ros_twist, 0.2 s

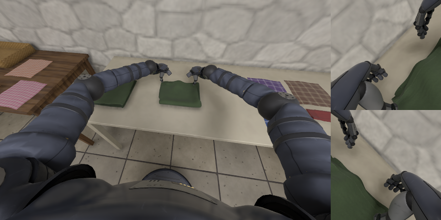R 774 -93 878, 24 7 -97, 93 28 25, 67, tips 15 6 125, 21 88 126, 4 88 125, -12 89 122, -28 91 109. L 774 109 878, 25 -7 -97, -93 27 -26, 67, tips 15 -6 124, 21 -88 126, 4 -88 125, -13 -88 122, -27 -90 109. Base. Head 8 55. Camera 122 10 1393, 57 8 -82, 14 -99 0

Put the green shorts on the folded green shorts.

right_twist: {linear: {x: -0.151, y: -0.018, z: 0.036}, angular: {x: -0.02, y: 0.16, z: 0.08}}
right_gripper: {position: 0.068}
right_thumb: {thumb_x: 0.000, thumb_y: 0.000, thumb_z: 0.000}
right_index: {index_x: 0.000, index_y: 0.000, index_z: 0.000}
right_middle: {middle_x: 0.000, middle_y: 0.000, middle_z: 0.000}
right_ring: {ring_x: 0.000, ring_y: 0.000, ring_z: 0.000}
right_little: {little_x: 0.000, little_y: 0.000, little_z: 0.000}
left_twist: {linear: {x: -0.151, y: -0.012, z: 0.035}, angular: {x: 0.05, y: 0.13, z: -0.08}}
left_gripper: {position: 0.068}
left_thumb: {thumb_x: 0.000, thumb_y: 0.000, thumb_z: 0.000}
left_index: {index_x: 0.000, index_y: 0.000, index_z: 0.000}
left_middle: {middle_x: 0.000, middle_y: 0.000, middle_z: 0.000}
left_ring: {ring_x: 0.000, ring_y: 0.000, ring_z: 0.000}
left_little: {little_x: 0.001, little_y: -0.006, little_z: -0.002}
cmd_vel: {linear: {x: 0.000, y: 0.000}, angular: {z: 0.00}}
head: {pan: 0.00, tilt: 0.00}
